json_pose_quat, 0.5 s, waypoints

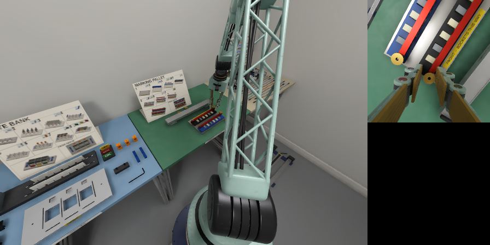R 558 -508 74, 0 0 -100, 90 44 0, 30. Camera 45 163 717, 56 -41 -71, -59 -81 0
{"arm": {"position": [0.558, -0.508, 0.074], "rotation": [0.002, 0.530, 0.848, 0.000], "gripper": 0.030}}

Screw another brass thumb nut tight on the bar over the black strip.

{"arm": {"position": [0.574, -0.524, 0.074], "rotation": [0.000, 0.528, 0.849, 0.000]}}
